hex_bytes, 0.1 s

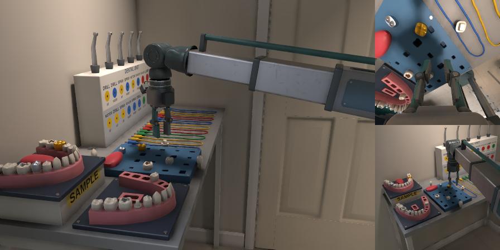R -81 298 897, 0 100 -1, 76 0 65, 28. Base. Camera 1241, 0 30 96, 100 1 0

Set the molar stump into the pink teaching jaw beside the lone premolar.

8B988B81A7F281384CB63800800800
